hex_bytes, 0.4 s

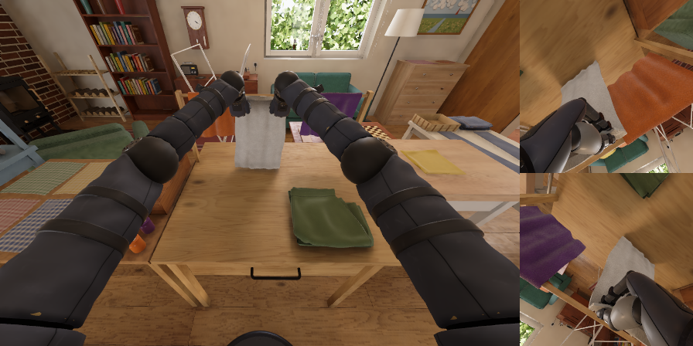R 95 247 733, 1 1 100, 0 100 -1, 0, tips 16 37 125, 21 49 125, 7 48 126, -12 47 122, -27 49 109. L -93 247 734, 1 1 100, 0 -100 1, 0, tips 16 -39 125, 21 -52 126, 6 -48 126, -12 -48 122, -28 -50 109. Base. Head 0 41. Camera 1439, 0 66 75, 100 0 0

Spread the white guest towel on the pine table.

8019644B969F7FD7FEFFF8008008008008008008008008008008008008008008008036994B994A8037FDFFF800800800800800800800800800800800800800800800800800800800800
